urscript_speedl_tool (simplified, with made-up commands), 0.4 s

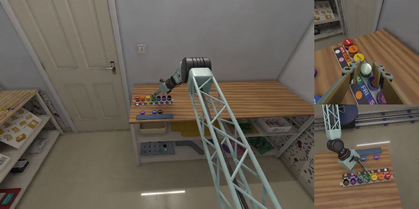R -28 790 1147, -56 72 41, 59 0 81, 42. Camera 870, 0 62 78, 100 0 0

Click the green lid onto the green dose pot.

speedl(in_tool([0.008, -0.002, 0.014, 0.00, -0.15, 0.01]), a=5)
rq_move(209)
